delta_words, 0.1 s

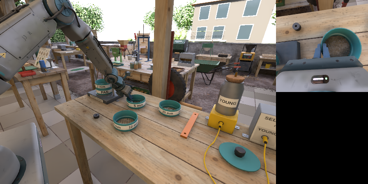R -59 372 764, 39 81 45, 76 0 -65, 6. Base. Camera 408, 0 40 92, 100 1 0

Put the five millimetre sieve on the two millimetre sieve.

R up 7 tipaway 0 close 6
